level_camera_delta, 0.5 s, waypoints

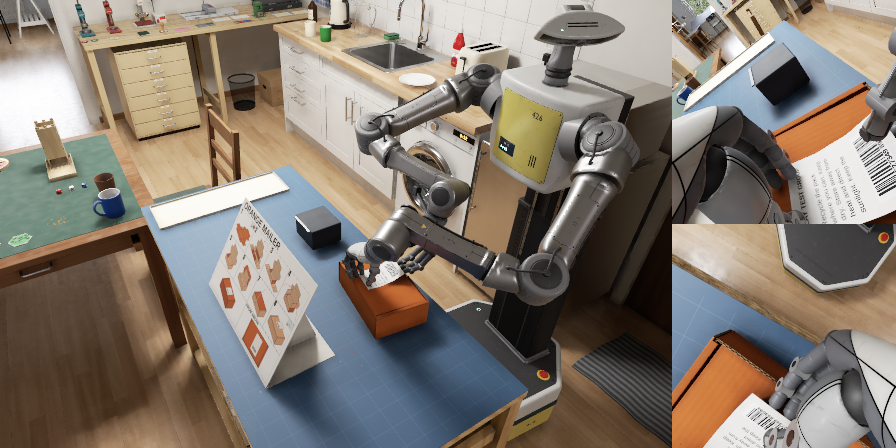R 170 878 1022, -78 53 -34, 48 85 21, 18, tips 16 33 134, 25 67 135, 6 67 135, -12 68 132. L 71 896 977, -1 100 1, 55 1 -83, 30, tips 15 -28 134, 25 -74 135, 7 -74 135, -11 -74 131. Base. Camera 992, -1 59 81, 100 1 0

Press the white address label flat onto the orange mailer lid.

R499479529500503496501t500500500i500501500m500500500r500500500 L501503499500500500493t500494499i500505499m500503499 B500500500
